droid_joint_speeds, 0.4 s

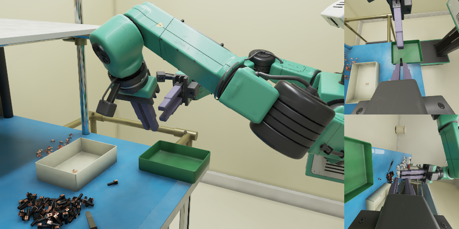R joints 102 17 -105 84 -1 25 8, 452 233 153, 0 97 -26, 0 26 97, 18. L joints -42 116 65 78 140 -102 -67, 454 299 142, 0 -56 -83, -100 -1 0, 7. Torso joints 513. Camera 157 877 398, 37 -87 -33, -91 -40 3

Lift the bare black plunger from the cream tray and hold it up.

[0.00, -0.01, 0.00, 0.00, 0.00, 0.00, 0.00, 0.78, 0.01, 0.00, 0.00, 0.03, 0.00, 0.01, 0.02, 0.92, 0.000]
